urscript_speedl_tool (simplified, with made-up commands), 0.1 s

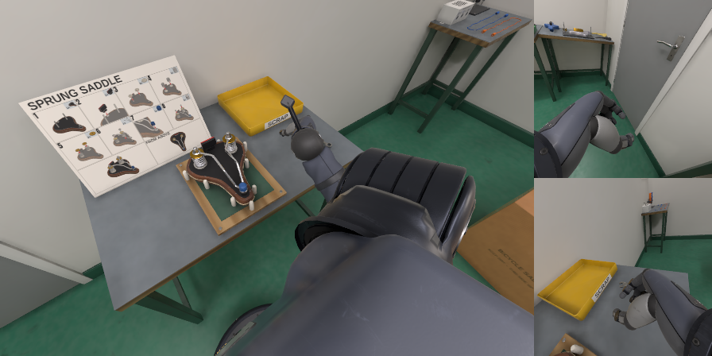R 64 487 551, -50 67 55, 74 0 67, 12, tips 15 28 124, 15 66 126, 6 44 75, -10 40 66, -21 39 60. L -567 487 7, -32 67 67, 90 0 43, 19, tips 15 -23 125, 15 -70 125, 7 -44 74, -10 -41 66, -21 -39 60. Base. Head -50 53. Camera 1418, 0 80 59, 100 0 0

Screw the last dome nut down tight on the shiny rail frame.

halt
